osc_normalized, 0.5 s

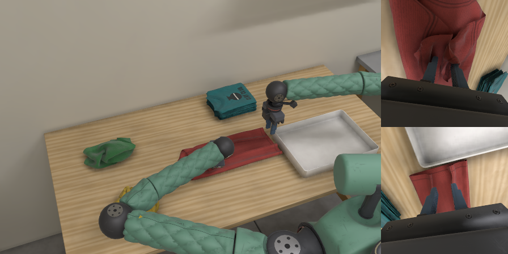R 692 -57 107, 0 0 -100, -100 0 0, 30. L 685 227 29, 53 0 -85, 84 -17 52, 29. Base. Camera -450 739 1389, 68 -25 -68, -35 -94 -1

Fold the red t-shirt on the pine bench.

[-0.071, 0.003, -0.005, 0.012, 0.009, -0.352, 0.45, -0.048, -0.022, 0.140, 0.045, 0.260, -0.095, 0.46, 0.000, 0.000, 0.000]
